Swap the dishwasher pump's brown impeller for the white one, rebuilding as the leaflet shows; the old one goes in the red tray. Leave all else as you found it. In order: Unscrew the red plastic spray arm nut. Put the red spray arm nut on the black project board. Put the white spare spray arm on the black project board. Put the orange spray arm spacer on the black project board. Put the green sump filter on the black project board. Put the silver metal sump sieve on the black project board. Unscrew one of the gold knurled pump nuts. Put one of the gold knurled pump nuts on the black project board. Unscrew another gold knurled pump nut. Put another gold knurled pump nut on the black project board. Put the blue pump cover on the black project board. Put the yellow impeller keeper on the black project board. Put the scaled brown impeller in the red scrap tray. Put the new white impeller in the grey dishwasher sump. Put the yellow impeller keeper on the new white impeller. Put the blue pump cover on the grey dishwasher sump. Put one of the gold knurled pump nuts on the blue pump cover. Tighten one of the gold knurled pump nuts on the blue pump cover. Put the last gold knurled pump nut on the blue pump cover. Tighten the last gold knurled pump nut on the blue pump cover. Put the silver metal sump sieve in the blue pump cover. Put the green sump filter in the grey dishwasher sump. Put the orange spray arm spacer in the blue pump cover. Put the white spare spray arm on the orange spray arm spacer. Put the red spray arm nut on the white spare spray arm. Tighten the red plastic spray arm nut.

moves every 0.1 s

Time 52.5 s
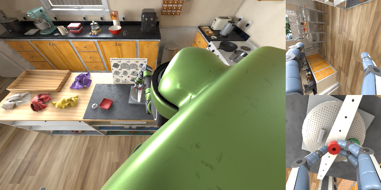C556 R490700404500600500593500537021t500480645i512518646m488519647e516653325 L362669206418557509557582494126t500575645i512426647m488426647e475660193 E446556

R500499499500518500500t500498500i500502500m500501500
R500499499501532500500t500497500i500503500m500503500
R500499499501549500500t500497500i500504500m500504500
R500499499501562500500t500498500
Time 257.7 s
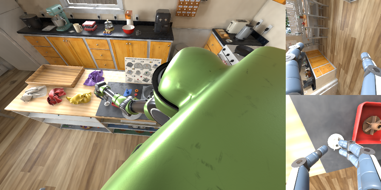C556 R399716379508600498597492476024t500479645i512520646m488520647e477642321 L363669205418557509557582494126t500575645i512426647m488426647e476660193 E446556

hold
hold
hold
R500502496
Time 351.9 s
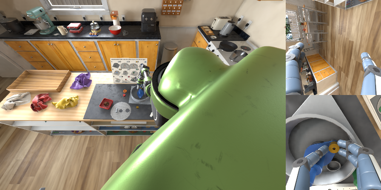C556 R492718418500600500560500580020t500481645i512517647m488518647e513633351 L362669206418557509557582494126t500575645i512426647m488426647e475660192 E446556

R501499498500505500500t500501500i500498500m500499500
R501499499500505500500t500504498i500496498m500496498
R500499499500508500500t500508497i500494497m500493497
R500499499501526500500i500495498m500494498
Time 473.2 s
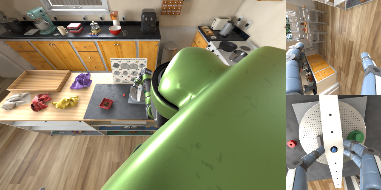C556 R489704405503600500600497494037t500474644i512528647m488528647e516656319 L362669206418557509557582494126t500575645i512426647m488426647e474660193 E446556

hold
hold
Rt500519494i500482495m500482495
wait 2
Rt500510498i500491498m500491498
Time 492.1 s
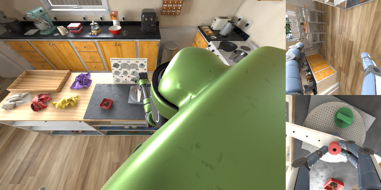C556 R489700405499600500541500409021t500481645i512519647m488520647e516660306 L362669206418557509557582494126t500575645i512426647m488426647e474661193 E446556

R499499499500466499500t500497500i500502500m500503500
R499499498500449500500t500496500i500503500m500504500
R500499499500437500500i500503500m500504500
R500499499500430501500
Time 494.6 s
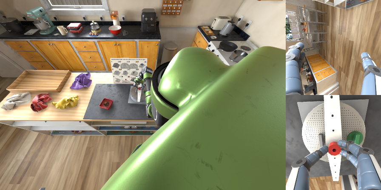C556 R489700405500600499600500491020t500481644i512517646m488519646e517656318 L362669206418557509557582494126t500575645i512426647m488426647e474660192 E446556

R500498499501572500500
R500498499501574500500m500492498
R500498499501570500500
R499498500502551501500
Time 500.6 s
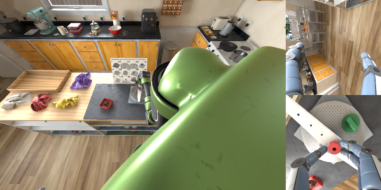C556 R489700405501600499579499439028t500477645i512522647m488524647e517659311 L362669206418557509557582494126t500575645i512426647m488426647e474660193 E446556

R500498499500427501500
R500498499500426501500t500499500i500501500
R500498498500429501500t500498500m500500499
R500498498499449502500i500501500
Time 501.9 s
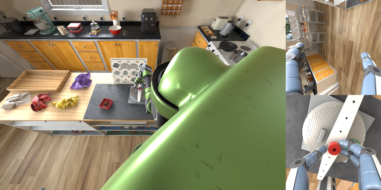C556 R489700405500600500592500540027t500477645i512521647m488522647e516652326 L362669206418557509557582494126t500575645i512426647m488426647e475660193 E446556

R501499498500505500500t500504500i500495500m500495500
R500499498500506500500t500504500m500499500
R500499499500507500500t500502499i500498499m500497499
R500499499500513500500t500505498i500496498m500494498
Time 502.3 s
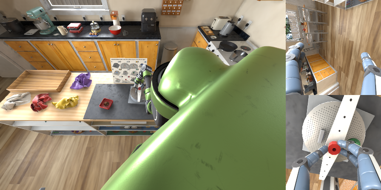C556 R489700405500600500594500534022t500480645i512518647m488521647e516653325 L362669206418557509557582494126t500575645i512426647m488426647e474660193 E446556

R500499499500522500500
R500499499500536500500t500506498i500496499m500493498
R500499499500552500500
R500499499501564500500i500496499
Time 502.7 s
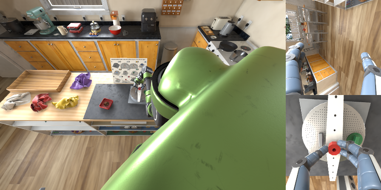C556 R489700405500600499600500500021t500481645i512517646m488520647e516655320 L362669206418557509557582494126t500575645i512426647m488426647e474660192 E446556

R500499499501571500500t500506498i500495499m500493498
R500499500501573500500t500507498m500492498
R501499500501574500500t500508497i500494498m500491497
R500498500502561500500
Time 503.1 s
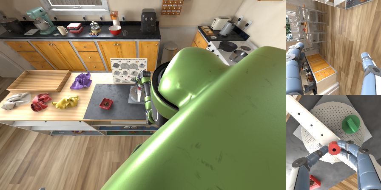C556 R489700405501600498576498435020t500481645i512517646m488520647e516659310 L362669206418557509557582494126t500575645i512426647m488426647e474660193 E446556

R500498500502539500500
Rt500508498
hold
R499498500501501500500
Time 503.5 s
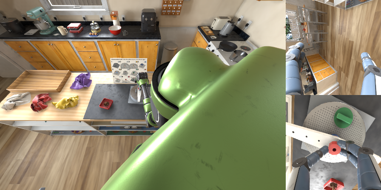C556 R489700405500600499540500408020t500482645i512517646m488520647e515660307 L362669206418557509557582494126t500575645i512426647m488426647e474661193 E446556

hold
hold
R500499499500500500500
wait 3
R500499499500498500500t500506498i500494498m500492498
R499499499500493500500t500502499i500498499m500497499
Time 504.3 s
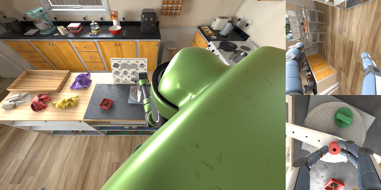C556 R489700405500600500540500408020t500482645i512518646m488520647e515660306 L362669206418557509557582494126t500575645i512426647m488426647e474661193 E446556

R499499499500480500500t500499500i500501500m500501500
R499499499500465500500t500498500i500502500m500502500
R499499498500449500500t500497500i500503500m500503500
R500499498500437500500t500496500i500503500m500504500
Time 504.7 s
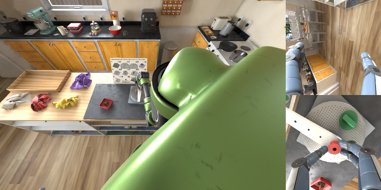C556 R489700405500600499567499426025t500479645i512521647m488522647e516659309 L362669206418557509557582494126t500575645i512426647m488426647e474661193 E446556

R500499499500430500500m500502500
R500498499501427501500
R500498499500426502500t500499500i500502500
R500498499500430502500t500499500
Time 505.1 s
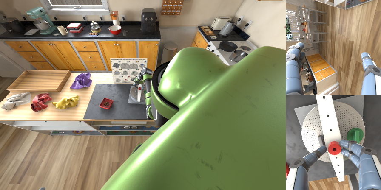C556 R489701405501600501600499496031t500476645i512523647m488525647e516656319 L362669206418557509557582494126t500575645i512426647m488426647e474660193 E446556

R500498499499449501500
R500498498
R500498498499489500500t500499501
hold
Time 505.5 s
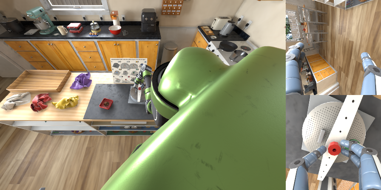C556 R489700405500600500592500540032t500475645i512524647m488525647e516652326 L362669206418557509557582494126t500575645i512426647m488426647e475660192 E446556

Rt500499500
hold
R501499498500501500500t500506500i500495500m500495500
R501499498500502500500t500505500
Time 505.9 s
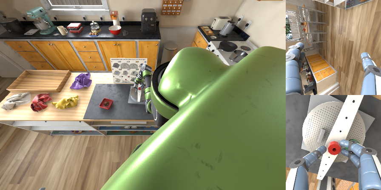C556 R489700405500600500592500540028t500477646i512522647m488522647e516652326 L362669206418557509557582494126t500575645i512426647m488426647e475660193 E446556

R501499498500503500500t500505500i500495500m500495500
R501499498500504500500t500505500i500495500m500494500
R500499499500506500500t500503499i500498499m500497499
R500499499500507500500t500505498i500497499m500496498
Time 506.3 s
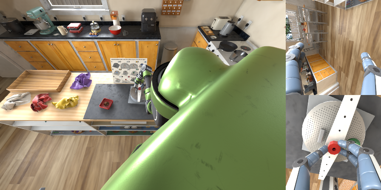C556 R489700404500600500594500535022t500480646i512519647m488520647e516653326 L362669206418557509557582494126t500575645i512426647m488426647e474660193 E446556

R500499499500513500500m500496498
R500499499500522500500t500505498i500497499m500495498
R501499499500536500500t500506498i500495498m500494498
R501499500501552500500
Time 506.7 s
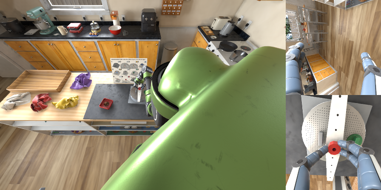C556 R489700405500600499600500508021t500481645i512518646m488520646e516654322 L362669206418557509557582494126t500575645i512426647m488426647e475660193 E446556

R501499500501564500500i500496499
R501499500501571500500
R501498500501573500500t500507498i500496499m500494499
R501499500501574500500t500508497i500495498m500493498
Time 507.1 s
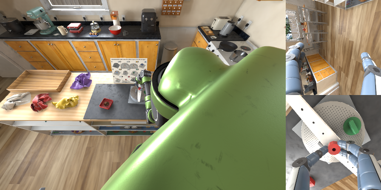C556 R489700405501600499576499435020t500481645i512518646m488519646e517658311 L362669206418557509557582494126t500575645i512426647m488426647e475660193 E446556

R501498500502561500500t500509497i500494498m500493498
R501498500502539501500
hold
Rt500506498i500497499m500495498
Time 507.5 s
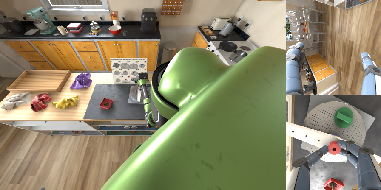C556 R490700405499600500541500409020t500481645i512518646m488519646e516660306 L362669206418557509557582494126t500575645i512426647m488426647e475660193 E446556

hold
Ri500496499
Rt500504499i500497499m500496499
R500498499500498499500t500501500i500499500m500498500
R500499499500494499500t500499500i500501500m500501500
R500499499500481500500t500498500i500502500m500502500
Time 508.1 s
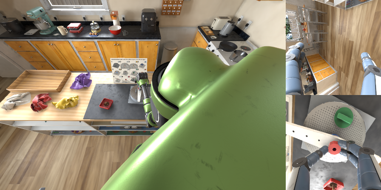C556 R489700405500600500542500409022t500480645i512519646m488521647e516660306 L362669206418557509557582494126t500575645i512426647m488426647e475660193 E446556

R500499498500466500500t500497500i500503500m500503500
R500499498500449500500t500497500i500503500m500503500
R500499498500437500500
R500499499500430501500t500498500
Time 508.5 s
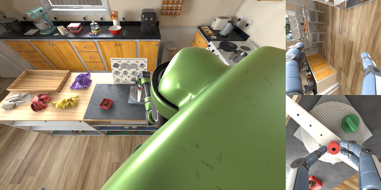C556 R489700405501600499579499439029t500477645i512522647m488524647e516659310 L362669206418557509557582494126t500575645i512426647m488426647e474660193 E446556

R500499499500427501500
R499499499500426502500t500498500i500501500
R500498498499430501500
R500498498499449501500i500501500
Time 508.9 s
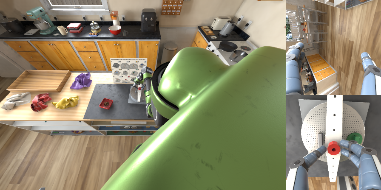C556 R489701405501600501599499517031t500475645i512523647m488524647e516654322 L362669206418557509557582494126t500575645i512426647m488426647e474660193 E446556

R500498498499472501500i500501500
hold
hold
hold
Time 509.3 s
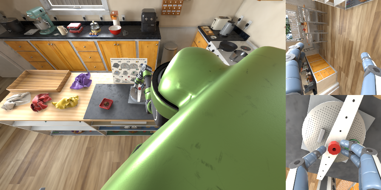C556 R489700404500600500591500540032t500475645i512524647m488524647e516652326 L362669206418557509557582494126t500575645i512426647m488426647e475660193 E446556

hold
R500499499500501500500t500504500i500495500m500494500
R500499499500502500500
R500499499500504500500t500504500i500495500
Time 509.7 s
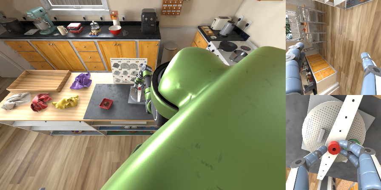C556 R489700404500600500592500539025t500478645i512520647m488521647e516652326 L362669206418557509557582494126t500575645i512426647m488426647e475660193 E446556

R500499499500505500500t500504500i500495500m500499500
R500499499500507500500t500504500
R500499499500509500500t500501499i500498499m500496499
R500499499500517500500t500504498i500496498m500493498
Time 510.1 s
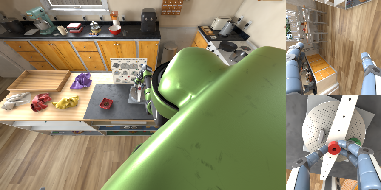C556 R489700405500600500595500531022t500480645i512518647m488520647e516653325 L362669206418557509557582494126t500575645i512426647m488426647e474660193 E446556

R500499499500528500500t500505498
R501499499501545500500t500506498i500495498m500493498
R501499499501559500500i500496499
R501499499501568500500
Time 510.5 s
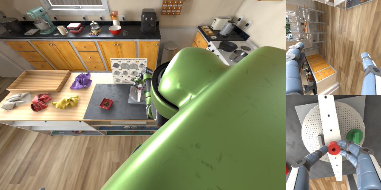C556 R489701405500600499598499481020t500480645i512518646m488519647e517656318 L362669206418557509557582494126t500575645i512426647m488426647e474660193 E446556

R500499499501572500500i500496499
R501499499501573500500t500507498i500495499
R501499500501570500500t500508498m500493498
R500498500502550501500i500494498
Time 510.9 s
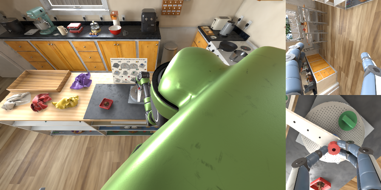C556 R490701405500600499561499421020t500480645i512517646m488518647e516659308 L362669206418557509557582494126t500575645i512426647m488426647e474660193 E446556

R500498500502528500500
Rm500492498
Rm500492497
hold
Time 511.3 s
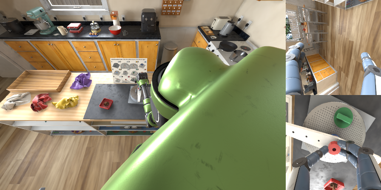C556 R489700405500600500540500408020t500481645i512518646m488519647e516660306 L362669206418557509557582494126t500575645i512426647m488426647e474660193 E446556

hold
R500499499500498500500t500504499i500497499m500496499
R500499499500494500500t500499500i500499500m500500501
R500499499500481500500t500498500i500501500m500501500
R500499499500466500500t500497500i500502500m500502500
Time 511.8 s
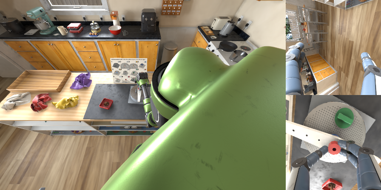C556 R489700405500600500547500412022t500480645i512519647m488520647e516660307 L362669206418557509557582494126t500575645i512426647m488426647e474660193 E446556

R500499498500449500500t500496500i500504500m500504500
R500499499500437500500m500504500
R500499499500430501500i500504500m500504500
R500499499500427501500t500499500m500502499
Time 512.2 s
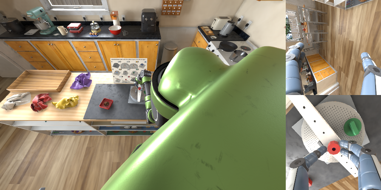C556 R489700405501600500585499447029t500476645i512522647m488524647e517658313 L362669206418557509557582494126t500575645i512426647m488426647e475660193 E446556

R500498498500426501500t500499500
R500498498499430501500
R500498498499449501500t500499500
hold
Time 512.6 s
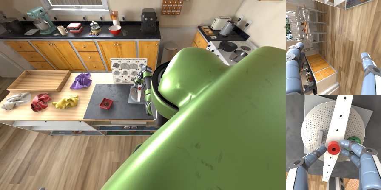C556 R489700405501600501595499532032t500475645i512525647m488525646e516653324 L362669206418557509557582494126t500575645i512426647m488426647e474660193 E446556

hold
hold
hold
R500499499
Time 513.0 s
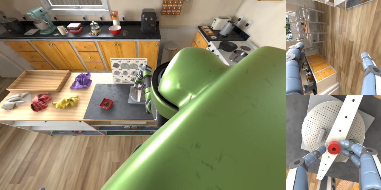C556 R489700404500600500592500540033t500475645i512525647m488525646e516652326 L362669206418557509557582494126t500575645i512426647m488426647e475660193 E446556

Rt500504500i500494500m500495500
R500499499500501500500
R500499499500503500500t500504500i500494500
R500499499500504500500t500504500i500495499m500495500
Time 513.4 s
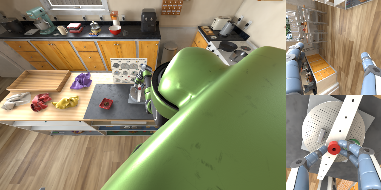C556 R489700405500600500592500539024t500479645i512519647m488521646e516652326 L362669206418557509557582494126t500575645i512426647m488426647e475660193 E446556

R500499498500506500500t500504500i500499499m500495500
R500499498500507500500t500501500i500498499m500499500
R500499499500513500500t500503499i500495499m500497499
R500499499500522500500t500506498i500492498m500495498
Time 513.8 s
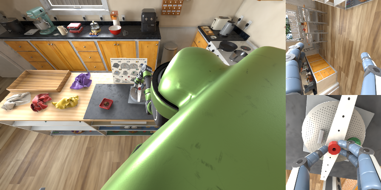C556 R489700405500600499596500529022t500480645i512519647m488519647e516653325 L362669206418557509557582494126t500575645i512426647m488426647e474660193 E446556

R501499499501537500500t500507497m500494498
R501499499501552500500t500508497i500492498m500493498
R501499499501564500500t500509497i500491498m500493498
R500498499501571500500
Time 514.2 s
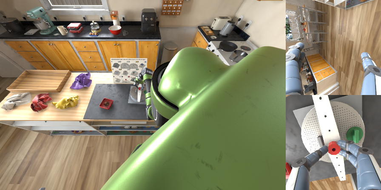C556 R489701405501600499596499471020t500480645i512517647m488518646e517656317 L362669206418557509557582494126t500575645i512426647m488426647e475660193 E446556

R501498499501573501500
R501499500501574501500i500492497
R500498500502561501500
R500498500502539500500
